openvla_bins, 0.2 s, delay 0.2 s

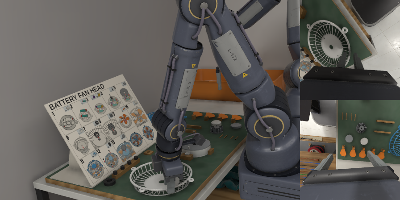R 343 -53 1555, 11 96 27, -92 0 39, 110. L 54 240 1088, 3 82 58, 23 55 -80, 22. Base. Camera 590, -11 -96 -27

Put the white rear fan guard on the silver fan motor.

128 128 128 128 128 128 255 128 130 129 128 128 128 51 128 128 128
